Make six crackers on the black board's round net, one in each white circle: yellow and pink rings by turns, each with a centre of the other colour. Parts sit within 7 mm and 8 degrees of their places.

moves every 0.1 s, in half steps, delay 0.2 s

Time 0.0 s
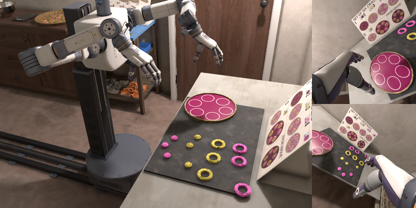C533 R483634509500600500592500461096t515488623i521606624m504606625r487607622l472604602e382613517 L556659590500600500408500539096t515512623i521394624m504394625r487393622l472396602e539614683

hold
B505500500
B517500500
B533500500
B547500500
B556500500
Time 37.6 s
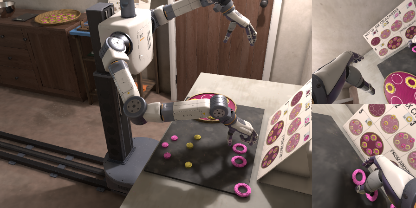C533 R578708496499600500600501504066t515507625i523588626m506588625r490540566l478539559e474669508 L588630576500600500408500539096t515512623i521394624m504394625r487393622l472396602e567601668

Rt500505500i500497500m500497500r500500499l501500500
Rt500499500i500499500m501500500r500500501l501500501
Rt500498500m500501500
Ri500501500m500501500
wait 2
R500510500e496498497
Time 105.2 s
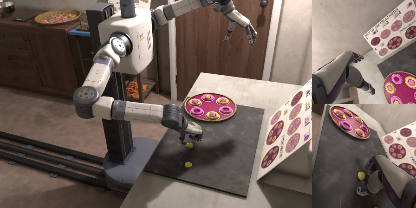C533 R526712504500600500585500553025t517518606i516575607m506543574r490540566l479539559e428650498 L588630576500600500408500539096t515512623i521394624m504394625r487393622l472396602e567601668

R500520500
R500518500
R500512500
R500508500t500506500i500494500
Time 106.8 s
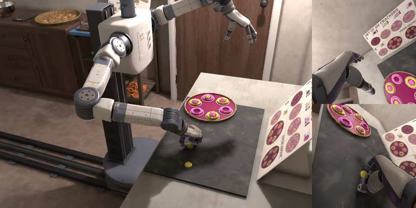C533 R526716504500600500586500551014t517526606i517566607m506543571r490540563l479539557e428652498 L588630576500600500408500539096t515512623i521394624m504394625r487393622l472396602e567601668

R500490500m500500497r500500497l500500498
R504480503m500500497r500500497l500500498
R508470510500502500500
R520464523500504500500m500500497r500501498l500501498
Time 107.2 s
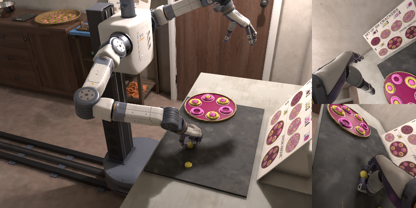C533 R527713504500600500586500551013t517526607i518566608m506544567r490539559l479539554e428651498 L588630576500600500408500539096t515512623i521394624m504394625r487393622l472396602e567601668

R535464542500508500500
R550468561500508500500e537518497
R561472576500508500500m500501498r500501499l500501499e554524498
R570476585500508500500
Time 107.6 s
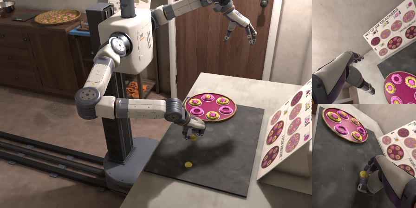C533 R533707512500600500588500547013t517526607i518566608m506544565r490540558l479540552e432652498 L588630576500600500408500539096t515512623i521394624m504394625r487393622l472396602e566601668

R573482590500508500500
R573488590500508500500r499501499l500501499
R572492588500508500500
R573496590500508500500
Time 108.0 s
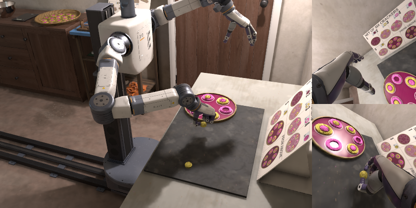C533 R549703531500600500591500542014t517526607i518566608m506545563r490542556l478542551e447660499 L588630576500600500408500539096t515512623i521394624m504394625r487393622l472396602e566601668

R573498590499508498500r500502499
R573502590499510498500
R573506590500510500500
R567512584500508500500
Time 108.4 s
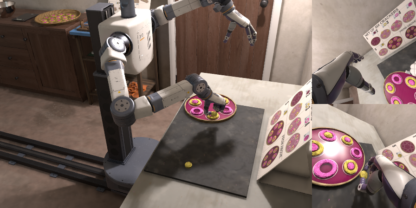C533 R562703547500600500593500537014t517526607i518566608m506545563r490543556l478542551e466668504 L588630576500600500408500539096t515512623i521394624m504394625r487393622l472396602e566601668

R559514573499508498500
R544514555499508498500
R534514541
R521514525500504500500
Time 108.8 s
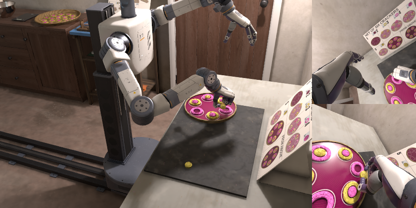C533 R575706563500600500595500531014t517526607i518566608m506545563r490543555l478542551e481673513 L588630576500600500408500539096t515512623i521394624m504394625r487393622l472396602e566601668

R512510514
R506504506
hold
hold
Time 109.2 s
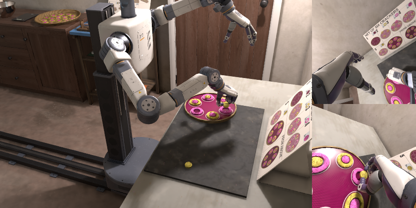C533 R577707565500600500596500530014t517526607i518566608m506545563r490543555l478542551e485675516 L588630576500600500408500539096t515512623i521394624m504394625r487393622l472396602e566601668

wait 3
R500512500
R500522500
R500526500
R500522500e495502498
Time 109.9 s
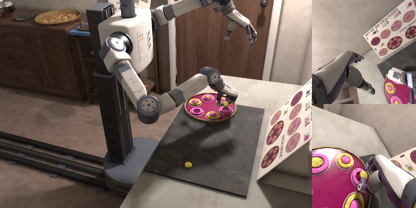C533 R577709565500600500596500530014t517526607i518566608m506545563r490543555l478542551e484676516 L588630576500600500408500539096t515512623i521394624m504394625r487393622l472396602e566601668

R500516500
R500510500t501503498i501496498
R500502500t500501499i500499499
Rt500499500i500501500
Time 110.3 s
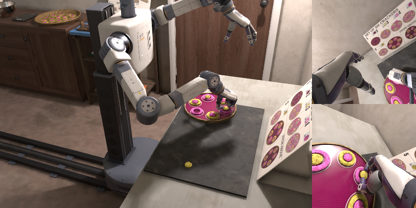C533 R577713565500600500596500530014t517526607i518566608m506545563r490543555l478542551e484676516 L588630576500600500408500539096t515512623i521394624m504394625r487393622l472396602e567601668

Rt499496500i499503500
R500498500t499494502i499505500
Rt499493501i499508500m500499505r500498504l500498504
Rt499496499m500500506l500499503
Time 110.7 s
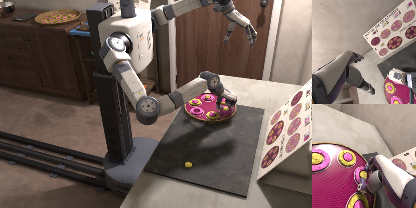C533 R577713565500600500596500530017t517524607i517568608m506545563r490543555l478542551e484676516 L588630576500600500408500539096t515512623i521394624m504394625r487393622l472396602e567601668

Rm500500506r500498507l501498506
Rm500500506r500499504l501500503
R500496500m500499505r500500504l500500503
R500490500r500500502l500500502
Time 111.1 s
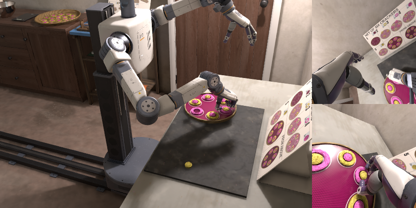C533 R577713565500600500596500530026t516519606i516575608m506544570r490541562l478540556e484676516 L588630576500600500408500539096t515512623i521394624m504394625r487393622l472396602e567601668

R497480495r500500502
R492472486r500500502
R483468469l501500501
R469472449500498500500
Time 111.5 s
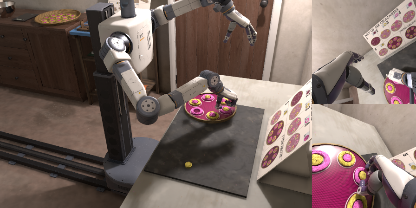C533 R577710565500600500596500530025t516519606i516575608m506543574r490541565l478540558e483674515 L588630576500600500408500539096t515512623i521394624m504394625r487393622l472396602e567601668

R455478427r500499501l500499501
R447484413500496500500l500499501
R442488404
R440492401
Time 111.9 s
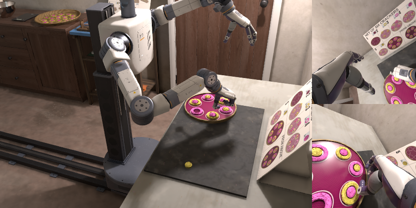C533 R570705554500600499595500531025t516519606i516575608m506543574r490540566l479539559e473670507 L588630576500600500408500539096t515512623i521394624m504394625r487393622l472396602e567601668

R436498398501498502500
R438500397
R439502399500496500500
R439504399
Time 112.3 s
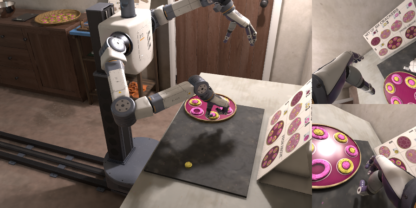C533 R557704534500600500595500532025t516519606i516575608m506543574r490540567l479539560e455664501 L588630576500600500408500539096t515512623i521394624m504394625r487393622l472396602e567601668

R439506399
R439508399501498502500
R439510399
R440512401500498500500e450464496
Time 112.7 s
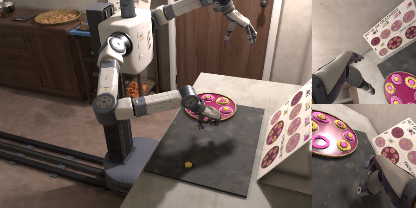C533 R545704513501600500594500534025t516519606i516575608m506543574r490540567l479539560e440657498 L588630576500600500408500539096t515512623i521394624m504394625r487393622l472396602e567601668

R439514399500498500500e455466497
R439518399e463472500
R443518406500496500500
R452518417
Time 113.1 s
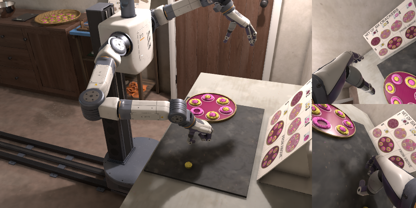C533 R532707491500600500593500535025t516519606i516575608m506543574r490540567l479539560e431651497 L588630576500600500408500539096t515512623i521394624m504394625r487393622l472396602e567601668

R462518436
R472518454
R482512471498498501500
R489508483
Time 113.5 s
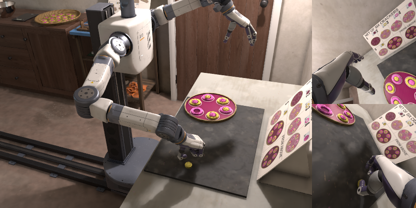C533 R524710478500600500593499537025t516519606i516575608m506543574r490540567l479539560e429650498 L588630576500600500408500539096t515512623i521394624m504394625r487393622l472396602e567601668

hold
R499502498
hold
hold
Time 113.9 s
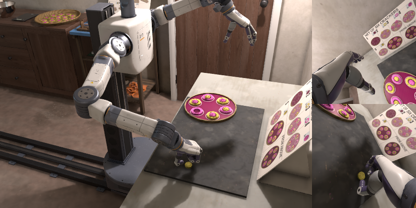C533 R522712475500600500593500538025t516519606i516575608m506543574r490540567l479539560e429650498 L588630576500600500408500539096t515512623i521394624m504394625r487393622l472396602e567601668

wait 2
R500508500
R500516500
R500520500
R502516499
R502512499
